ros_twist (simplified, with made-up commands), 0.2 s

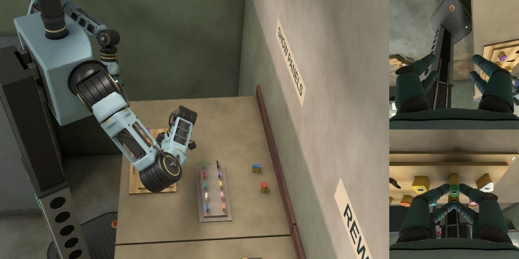R 262 -177 54, -40 17 -90, -45 -89 3, 10, tips 19 -13 130, 19 14 131, -19 5 127, -19 -6 127. L 230 188 134, -30 -31 -90, 72 -70 0, 64, tips 18 40 131, 19 -40 131, -19 -40 131, -19 40 131. Base. Camera -209 -1192 1255, 38 62 -68, 85 -53 -1

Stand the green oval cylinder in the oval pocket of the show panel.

right_twist: {linear: {x: 0.002, y: 0.003, z: -0.024}, angular: {x: 0.00, y: 0.00, z: 0.00}}
right_gripper: {position: 0.000}
right_thumb: {thumb_x: 0.000, thumb_y: 0.000, thumb_z: 0.000}
right_index: {index_x: 0.000, index_y: 0.000, index_z: 0.000}
right_middle: {middle_x: 0.000, middle_y: 0.000, middle_z: 0.000}
right_ring: {ring_x: 0.000, ring_y: 0.000, ring_z: 0.000}
left_twist: {linear: {x: 0.000, y: 0.000, z: 0.000}, angular: {x: 0.00, y: 0.00, z: 0.00}}
left_gripper: {position: 0.065}
left_thumb: {thumb_x: 0.000, thumb_y: 0.000, thumb_z: 0.000}
left_index: {index_x: 0.000, index_y: 0.000, index_z: 0.000}
left_middle: {middle_x: 0.000, middle_y: 0.000, middle_z: 0.000}
left_ring: {ring_x: 0.000, ring_y: 0.000, ring_z: 0.000}
cmd_vel: {linear: {x: 0.000, y: 0.000}, angular: {z: 0.00}}
